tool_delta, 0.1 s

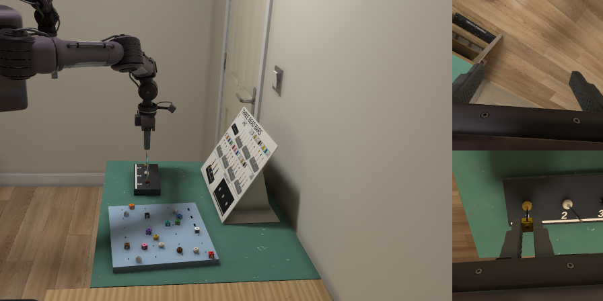R -237 644 1665, 0 100 0, 21 0 -98, 13. L -644 445 1842, 0 100 0, -61 0 79, 110. Base. Camera 764, 3 36 93, 100 -8 0

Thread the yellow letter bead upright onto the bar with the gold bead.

R499500521500500500487 L500500500500500500500 B500500500
